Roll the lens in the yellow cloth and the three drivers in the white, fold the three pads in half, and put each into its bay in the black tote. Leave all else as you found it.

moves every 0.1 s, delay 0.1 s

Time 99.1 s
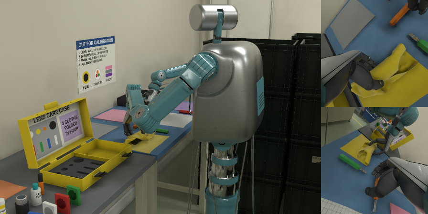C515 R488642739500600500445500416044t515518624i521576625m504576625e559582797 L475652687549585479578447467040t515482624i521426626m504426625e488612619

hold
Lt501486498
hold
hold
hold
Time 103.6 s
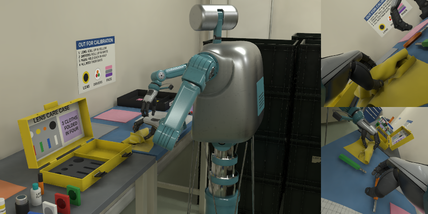C515 R488642739500600500445500416044t515518624i521576625m504576625e559583797 L478651685443579524573561469038t515481624i521428626m504428626e509621594

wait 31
L498501500
R499500499 L498501499 B500499500
R498500498 L497501498e496497499 B500497500
R498501497 L497501497t501491499i500506499m500503499 B500496500
R498501496 L496501496 B500495500
R497500494 L496501495t501492499i500505499 B499495500
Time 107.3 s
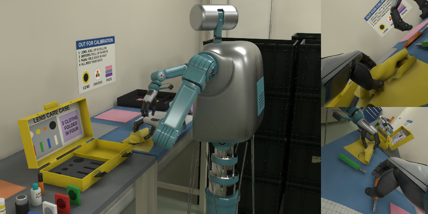C515 R488642740500600500445500416044t515518624i521576625m504576625e559583798 L478651685443579524572562469038t515481624i521427626m504428626e508620594

R497500494 L496501494 B499494500
R497500493 L495501493 B500493500
R496500493 L495501493t501490499i500506499 B500491500
R495500492 L495501492i500507499 B499490500
R495500491 L494501491t501488498m500504499 B499490500
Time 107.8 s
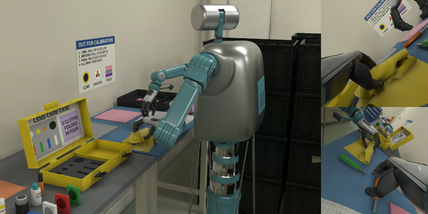C515 R488642739500600500445500416044t515518624i521576625m504576625e558583800 L478651685443579524573561469038t515481624i521428625m504428625e510618594

R495500490 L494501490t501487498i499508498 B500490500
R494500489 L494501489t501486498i499509498 B500489500
R494500489 L493501489t501485497i499510498m500505499 B499487500
R494500488 L493501488 B499487500
R494500488 L493501488 B499486501
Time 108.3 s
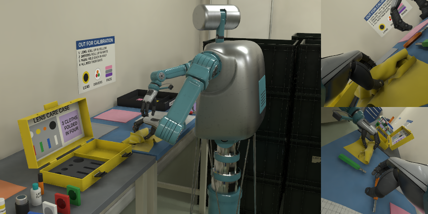C515 R488642739500600500445500416044t515518624i521576625m504576625e556584802 L478651685444579524573561469038t515481624i521428625m504428625e512614594

R493500487 L492501487i500510498e495489489 B499486501
R493500487 L492501486 B499485500
R493501486 L492501486 B499485500
R493501485 L492501485 B499485500
R492500485 L491501485 B500484500
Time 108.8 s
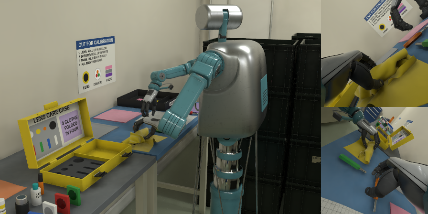C515 R488642740500600500445500416044t515518624i521576625m504576625e554585805 L478651685443579524573562469038t515480624i521427626m504428626e514609595

R492500485e488498491 L491501485 B500483500
R492500485 L491501485 B499483500
R492500485 L491501485 B499484500
R492500484 L491501485 B499484500
R492500485 L491501485 B499484500
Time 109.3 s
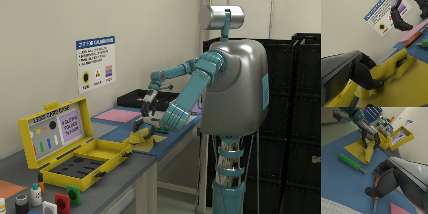C515 R488642740500600500445500416044t515518624i521576625m504576625e552585808 L478651685443579524573561469038t515480624i521427626m504428626e518602597

R493500485 L491501485 B499483500
R493500485 L491501485 B499483500
R492500485 L491501485 B499484500
R492500485 L492501485 B499484501
R492500485 L492501486 B499484501
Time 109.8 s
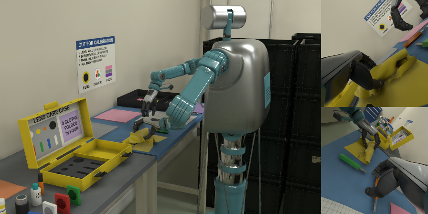C515 R488642740500600500446500416044t515518624i521576625m504576625e551586810 L478651685443579524573561469038t515480624i521427626m504428626e523596600

R493500486 L492501486 B499485500
R493500487 L492501486 B499485500
R493500487 L492501487 B499486500
R493500487 L493501487 B499486500
R493500488 L493501488 B500487500
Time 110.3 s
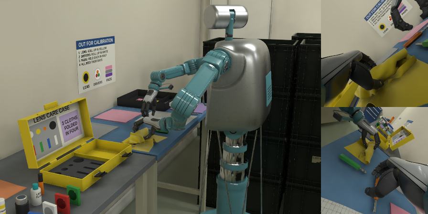C515 R488642739500600500446500416044t515518624i521576625m504576625e550587810 L478651685443579524573562469038t515480624i521427626m504428626e527590604

R494500488 L493501489 B500487500
R494500489 L494501489 B499488500
R495500490 L494501490 B499489500
R496500490 L494501491 B499490500
R495500491 L495501491 B500491500
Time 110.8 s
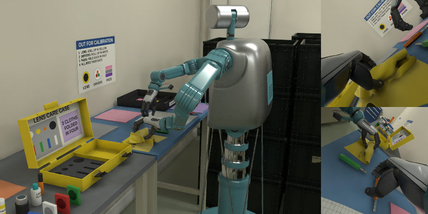C515 R488642740500600500446500416044t515518624i521576625m504576625e550587811 L478651685443579524573562469038t515480624i521427626m504428626e531585608

R496500492e496496492 L495501492 B500491500
R496500493 L495501493 B500492500
R497500494 L496501494 B499493500
R497501495 L496501495 B499494500
R497501496 L497501496 B500495500
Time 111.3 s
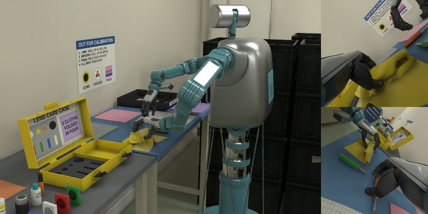C515 R488642740500600500446500416044t515518624i521576625m504576625e550586810 L478651685443579524573561469038t515480624i521427626m504428626e533582611

R498500496 L498501497 B500497500
R499500497 L498501498 B500498500
R499500498 B500498500
hold
hold
